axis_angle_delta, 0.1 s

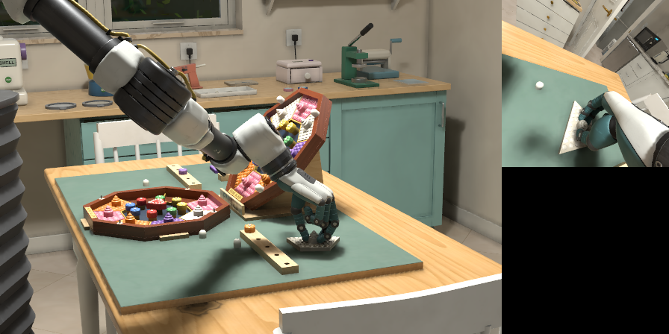R 243 -675 819, 0 0 -100, -2 -100 0, 14, tips 15 32 124, 23 60 126, 6 60 125, -10 41 64, -21 39 57. Base. Camera -1302 -820 1331, 96 17 -24, 17 -99 -2

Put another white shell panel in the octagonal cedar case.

position: 0.0 -0.1 0.9; gripper: 0.0; thumb: 0.1 1.3 -0.4; index: -0.1 -0.7 -0.2; middle: 0.0 -0.7 -0.3; ring: 0.0 0.0 -0.3; little: 0.1 0.0 -0.2
base: 0.0 0.0 0.0
